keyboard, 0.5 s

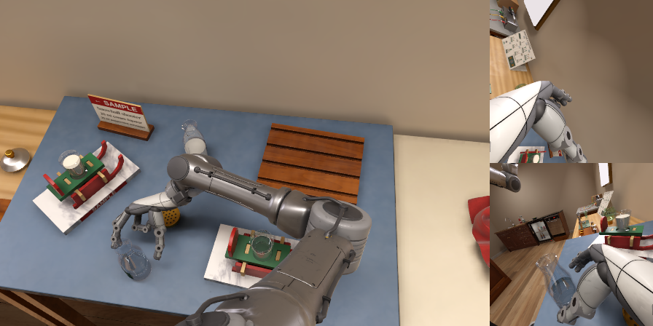R -290 919 384, -25 63 -74, -94 0 33, 83, tips 10 1 134, 25 100 136, 7 101 135, -11 43 71. L -684 342 453, 73 17 66, 67 -35 -65, 104, tips 9 10 133, 25 -112 135, 6 -113 135, -11 -113 131. Camera 996, -4 83 55, 100 5 0

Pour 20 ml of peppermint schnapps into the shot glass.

R> d17 r80 w51
